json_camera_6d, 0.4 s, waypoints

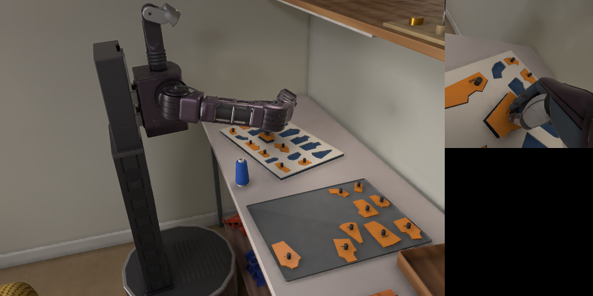R 191 -67 1601, 8 87 49, -57 -37 73, 3, tips 12 29 105, 20 44 106, 5 45 105, -8 36 47, -19 35 43. Base. Camera 782, -8 -87 -49
{"arm": {"position": [0.191, -0.067, 1.601], "rotation": [-0.816, 0.339, -0.469, -0.573, -0.368, 0.732], "gripper": 0.003, "thumb": [0.012, 0.029, 0.105], "index": [0.020, 0.044, 0.106], "middle": [0.005, 0.045, 0.105], "ring": [-0.008, 0.036, 0.047], "little": [-0.019, 0.035, 0.043]}, "base": [0.000, 0.000, 0.000]}

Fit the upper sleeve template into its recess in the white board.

{"arm": {"position": [0.191, -0.057, 1.608], "rotation": [-0.824, 0.333, -0.458, -0.562, -0.374, 0.738], "gripper": 0.000, "thumb": [0.015, 0.039, 0.102], "index": [0.018, 0.036, 0.103], "middle": [0.005, 0.044, 0.105], "ring": [-0.008, 0.037, 0.047], "little": [-0.018, 0.035, 0.043]}, "base": [0.000, 0.000, 0.000]}
